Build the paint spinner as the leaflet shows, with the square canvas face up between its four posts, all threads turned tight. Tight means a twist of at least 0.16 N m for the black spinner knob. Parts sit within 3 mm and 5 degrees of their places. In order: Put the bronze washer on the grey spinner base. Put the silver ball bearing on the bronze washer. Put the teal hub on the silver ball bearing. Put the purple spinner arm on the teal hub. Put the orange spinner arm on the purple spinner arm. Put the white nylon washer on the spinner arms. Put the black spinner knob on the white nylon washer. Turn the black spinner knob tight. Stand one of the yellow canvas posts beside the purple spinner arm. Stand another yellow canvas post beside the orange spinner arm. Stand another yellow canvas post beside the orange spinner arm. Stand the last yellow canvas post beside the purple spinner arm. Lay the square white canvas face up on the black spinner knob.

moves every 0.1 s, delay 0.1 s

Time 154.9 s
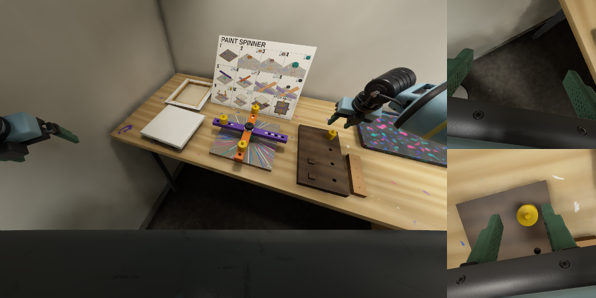C553 R615608359512594533594500466048e634553268 L385582311477590538586500552110e356541226 E500553

R502525497
R500524498
R500519499
R500512500e499500501
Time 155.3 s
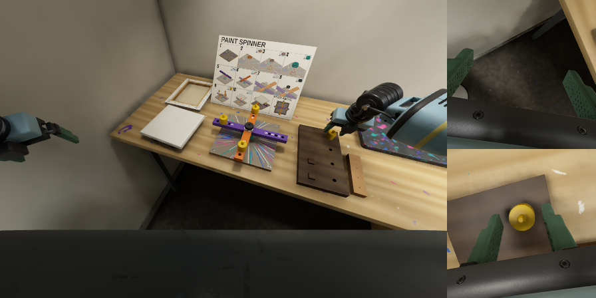C553 R615617358512594533594500466048e633556268 L385582311477590538586500552110e355541226 E500553

R500505500
hold
R500501500
R500501500500500500460
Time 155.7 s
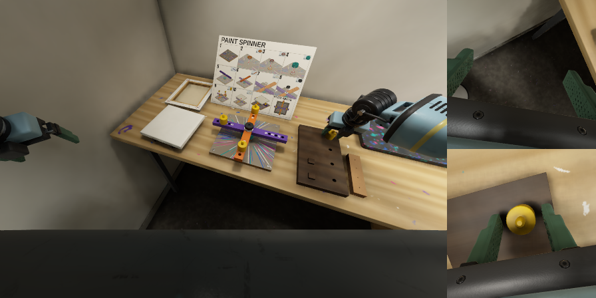C553 R616620358512594533594500466048e633556268 L385582311477590538586500552110e355541226 E500553

R500500500500500500460
R500500500500500500460
hold
hold
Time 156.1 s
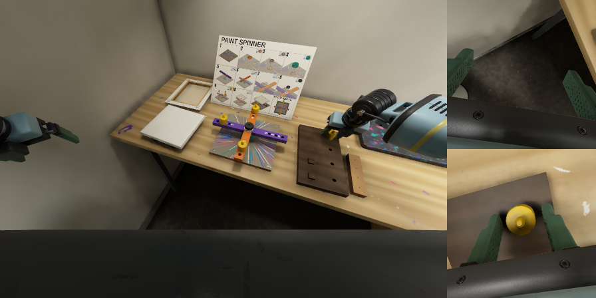C553 R616620358512594533594500466034e633556268 L385582311477590538586500552110e355541226 E500553

R500500500500500500466
hold
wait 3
R500491500
R499480500
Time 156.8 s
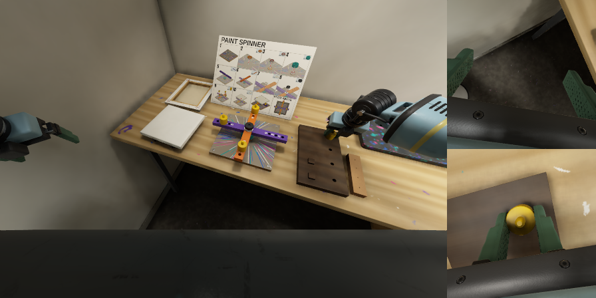C553 R616620358512594533594500466030e633555268 L385582311477590538586500552110e355541226 E500553

R492465498500498500500
R483456495500496500500
R466460491499493500500
R449471488499490500500
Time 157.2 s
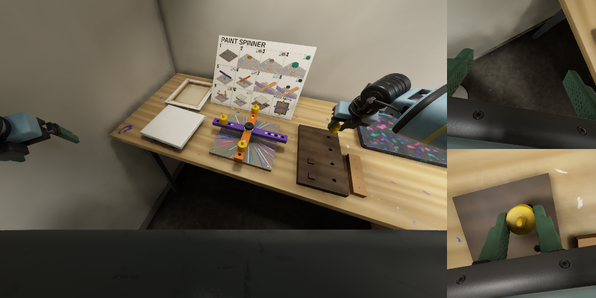C553 R610604357511594534595500470030e634550268 L385582311477590538586500552110e355541226 E500553

R439486485500488500500
R435495484500487500500e491498513
R435500483500486501500e487499517
R436500484500486501500e483503520
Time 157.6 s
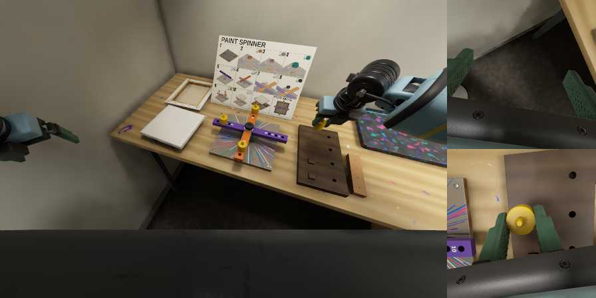C553 R587598351506594535599499486030e631550272 L385582311477590538586500552110e355541226 E500553

R439502484499488500500e482503521
R446504486499489500500
R461506490500492501500
R477508494500495501500
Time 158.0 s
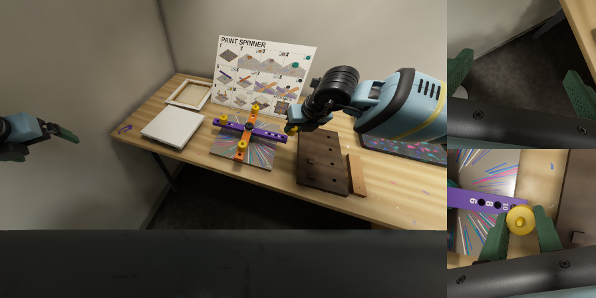C553 R558599343498594535600500506030e622551282 L385582311477590538586500552110e356541226 E500553

R490506497
hold
hold
R500502507
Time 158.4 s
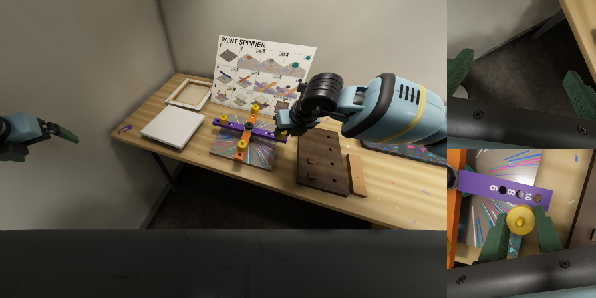C553 R554601342497594535600500509030e621552283 L385582311477590538586500552110e355541226 E500553

R499503513
R498504516
R498504516
R499505510
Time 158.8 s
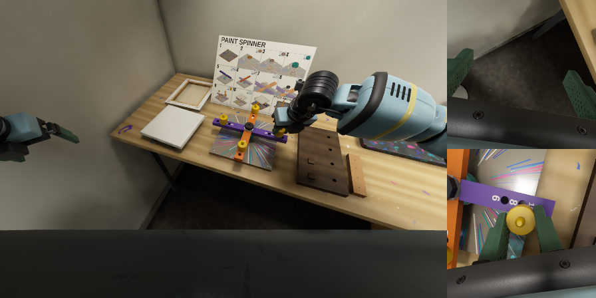C553 R553602347497594534600500509030e618553285 L385582311477590538586500552110e355541226 E500553

R499505503
R500506500
R500507500
R500507500
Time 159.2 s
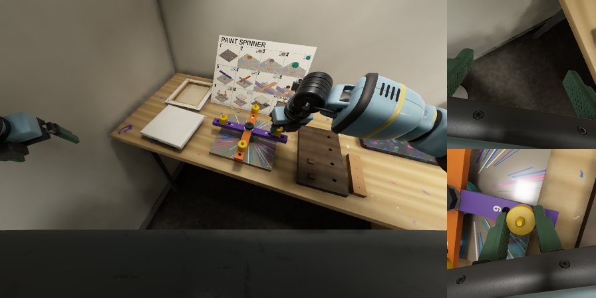C553 R553605350497594535600500509030e617554286 L385582311477590538586500552110e355541226 E500553

R500507500
R500505500
R500504500
hold
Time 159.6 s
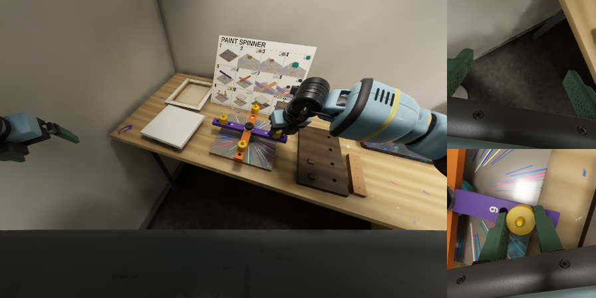C553 R553608350497594535600500509030e617556286 L385582311477590538586500552110e355541226 E500553

hold
hold
R500500500500500500514 L504500505502499496500
R500499500 L509500510504498491460
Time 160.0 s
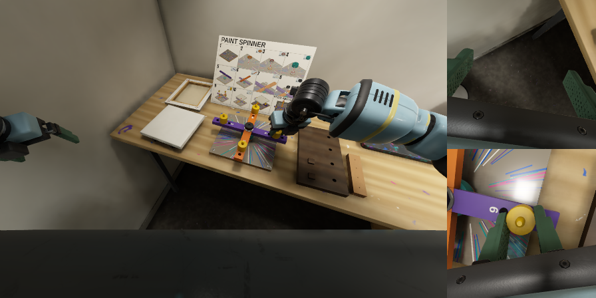C553 R553608350497594535600500509031e617556286 L385582311478590538585499552110e355541226 E500553

R500492500 L516500518507496485460
R501483499 L522499525510494479460
R510473496500502500500 L527499531512492474460
R521468492501505500500e515482489 L530499535514491470460
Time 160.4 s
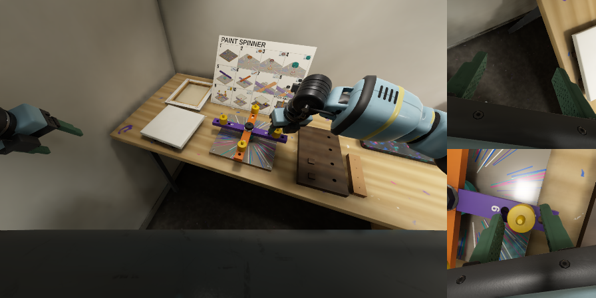C553 R553604349497594535600500509044e617554286 L391582319495588546580476555073e356542227 E500553

R538474484501510499500 L532503537516491469473
R552485478501514499500 L530511536516491470500
R557491476501515500500 L527522534516492473500
R555492477502514499500 L523531530516493476500
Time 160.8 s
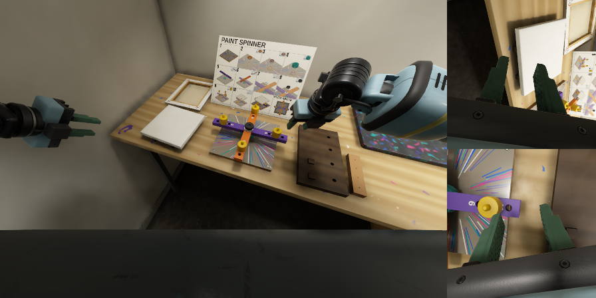C553 R572593342503593537600500492044e632548272 L406585337526568569547429553032e356546231 E500553

R549493479502513499500 L518535524513494481500
R542493482501511499500 L514534518509496486500
R539493484500510500500 L513532516507497489500
R545493482501511500500 L511534516506498493500
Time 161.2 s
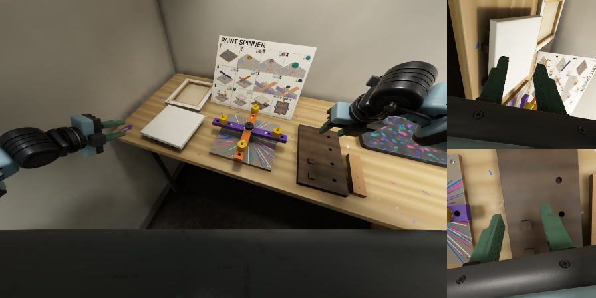C553 R593590333511592538596499474044e641546256 L413600347535547581522412541032e358556238 E500553

R553492477502514499500 L509538516503498496500
R558490475502515499500 L506532513502499498500
R559490475501515499500 L503522508
R556491476501515499500 L501512504
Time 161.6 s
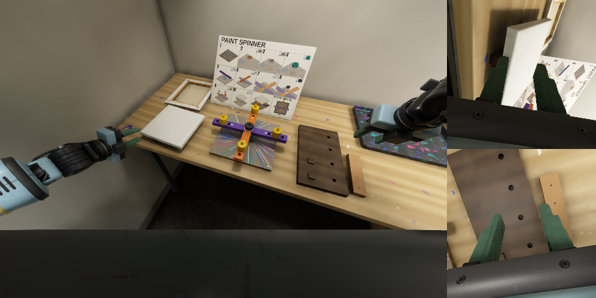C553 R613587324518591537590499457044e646544241 L417613352537541584516409537032e362568242 E500553

R551492478501513499500
R539494483501510499500
R526496488501507500500
R514498494501504500500
